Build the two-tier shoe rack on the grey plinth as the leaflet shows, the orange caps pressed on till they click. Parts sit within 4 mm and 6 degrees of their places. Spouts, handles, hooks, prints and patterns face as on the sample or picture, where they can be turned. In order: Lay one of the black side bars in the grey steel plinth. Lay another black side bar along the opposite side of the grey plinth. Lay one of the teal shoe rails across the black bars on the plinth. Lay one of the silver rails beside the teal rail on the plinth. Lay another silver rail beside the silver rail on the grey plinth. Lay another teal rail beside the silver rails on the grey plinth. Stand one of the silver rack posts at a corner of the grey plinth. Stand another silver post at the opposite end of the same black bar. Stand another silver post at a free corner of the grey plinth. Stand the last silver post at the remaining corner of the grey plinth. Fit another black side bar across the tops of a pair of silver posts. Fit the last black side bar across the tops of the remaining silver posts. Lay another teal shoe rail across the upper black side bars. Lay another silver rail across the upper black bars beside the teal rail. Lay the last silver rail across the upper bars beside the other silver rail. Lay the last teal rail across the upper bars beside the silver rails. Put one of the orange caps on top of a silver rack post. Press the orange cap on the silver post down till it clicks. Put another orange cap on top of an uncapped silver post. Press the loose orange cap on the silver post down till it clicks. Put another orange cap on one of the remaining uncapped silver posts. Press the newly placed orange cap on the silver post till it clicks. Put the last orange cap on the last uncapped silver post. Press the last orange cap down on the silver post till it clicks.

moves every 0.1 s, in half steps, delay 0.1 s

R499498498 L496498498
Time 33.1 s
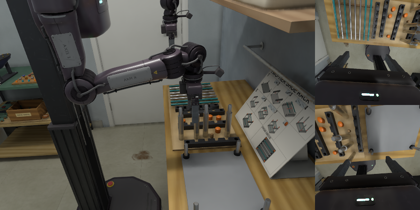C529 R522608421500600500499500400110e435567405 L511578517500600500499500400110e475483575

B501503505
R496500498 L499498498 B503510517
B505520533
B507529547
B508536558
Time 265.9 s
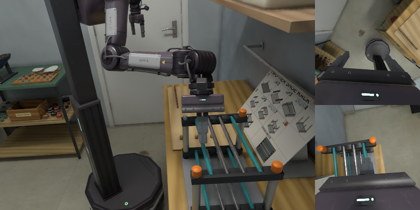C529 R523600372497587451400500507000e454561451 L462578617500600500556500417110e400483645

R535508598
R537508597
R537510597500498500500
R536510595501496502500
R535510598503496501500
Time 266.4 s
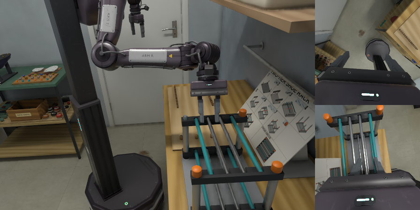C529 R535603402497587451400500505040e450554439 L462578617500600500556500417110e400483645

R535514598
R535524593502498499500
R533534590
R530546587500498500500
R531554584
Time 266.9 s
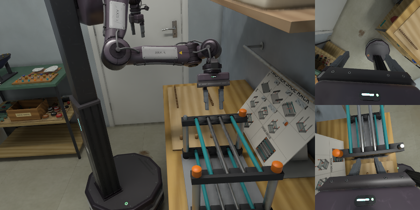C529 R544610429498587452400500503040e464553434 L462578617500600500556500417110e400483645

R530556582502498499500
R527558581
R527558581502498499500
R527558581
R529558580502498499500
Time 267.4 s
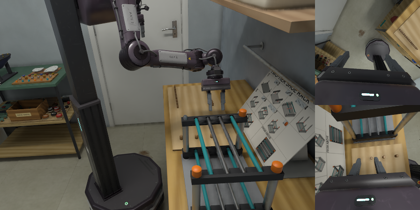C529 R553627452499587451400500502040e477559447 L462578617500600500556500417110e400483645

R529558580
R526556580502498499500
R525550574
R518538554
R511524535
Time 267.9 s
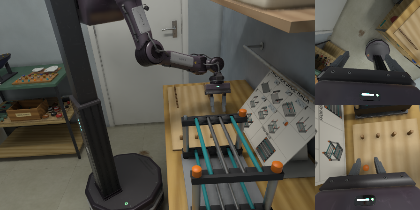C529 R560641472499587452400500501040e487562464 L462578617500600500556500417110e400483645

R503512517
hold
hold
hold
hold
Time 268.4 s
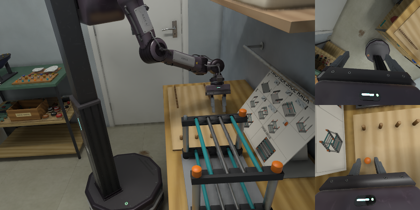C529 R562645477500588452400500500040e489562469 L462578617500600500556500417110e399483645

hold
R499508498
R501518497
R499526498
R497532499
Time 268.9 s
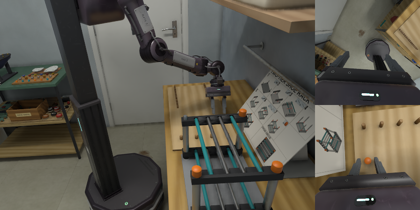C529 R562649476500588452400500500040e490562472 L462578617500600500556500417110e399483645

R497528499
R498520501e508498509
hold
hold
hold
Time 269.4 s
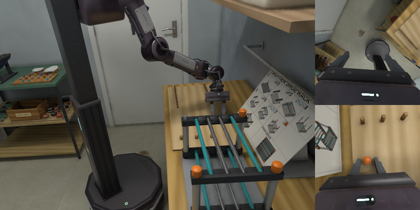C529 R562654477500588452400500500040e491562474 L462578617500600500556500417110e399483645

R499500498500500500476
R499500498
hold
hold
hold
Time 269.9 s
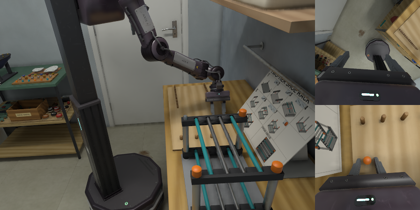C529 R562654477500588452400500500027e491562474 L462578617500600500556500417110e399483645

hold
hold
R499498498
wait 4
R501498497
hold
hold
hold
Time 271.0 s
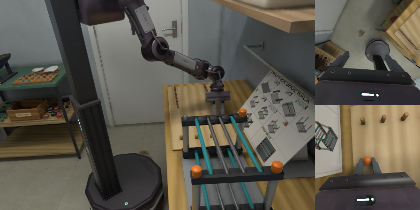C529 R562654476500588452400500500024e491562474 L462578617500600500556500417110e399483645

R497482499
R494462494
R484448477
R471438459
R457436444
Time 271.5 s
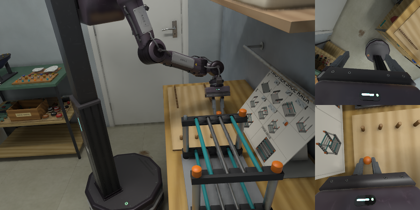C529 R559643472500588452400500500024e485563463 L462578617500600500556500417110e399483645

R449438433
R446440429
R445442430
R445442430
R445440428
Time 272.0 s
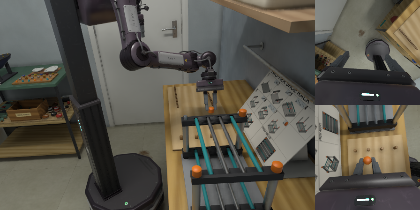C529 R545626454500588452400500500024e471557441 L462578617500600500556500417110e400483645

R445440428
R445442428
R445442428
R445442430
R444444429
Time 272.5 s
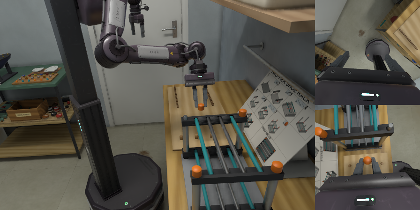C529 R530610434500588453400500500024e452547428 L462578617500600500556500417110e400483645

R445448428
R445460428
R448474431
R460494449
R476512472
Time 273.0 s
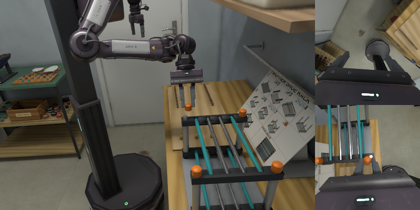C529 R517600417500588453400500500024e435544433 L462578617500600500556500417110e400483645

R491514489
hold
hold
hold
R497506499
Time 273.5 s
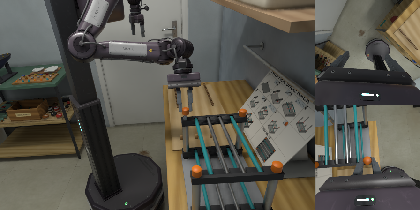C529 R515603415500588452400500500024e431546438 L462578617500600500556500417110e400483645

R497512499
R499514498
R500516500
R499518498
R499518498
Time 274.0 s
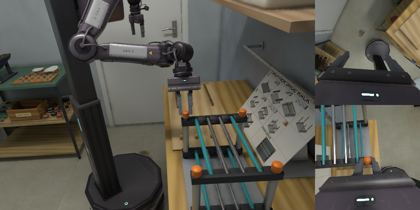C529 R515607415500588452400500500024e431548441 L462578617500600500556500417110e400483645

R499510498
hold
hold
hold
R499502498500500500516
hold
